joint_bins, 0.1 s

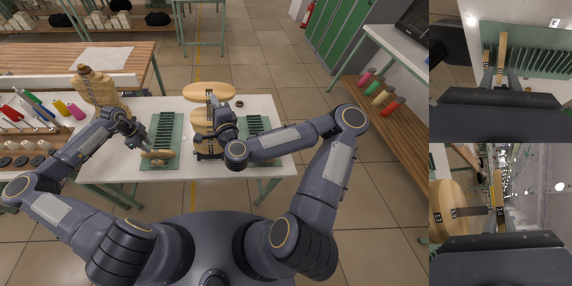R joints 25 65 79 135 16 -89 5, 481 -11 398, 97 26 0, 0 0 100, 17. L joints 62 75 83 92 100 -85 -62, 488 298 115, 0 -26 -97, 100 0 0, 31. Torso joints 535. Base. Camera 44 -1 789, 56 -2 -83, -3 -100 0

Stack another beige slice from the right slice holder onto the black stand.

127 130 125 128 125 127 129 0 127 129 127 129 127 129 129 73 128 128 128 128
